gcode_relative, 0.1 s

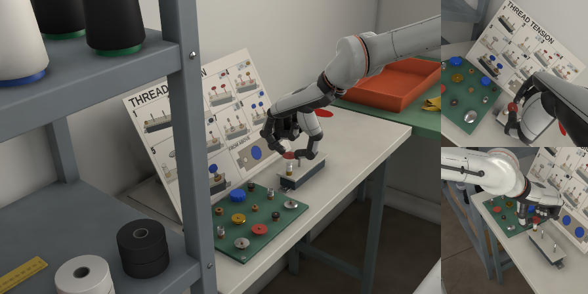R 539 24 83, 1 1 -100, 99 15 1, 10, tips 25 43 155, 25 87 157, 9 62 95, -14 59 85, -31 57 77. Base. Camera -41 831 656, 62 -62 -48, -72 -69 -5

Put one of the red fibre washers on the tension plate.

G91 G1 X0.5 Y-11.6 Z0.0 A0.1 B-0.2 C-1.9 S0.0
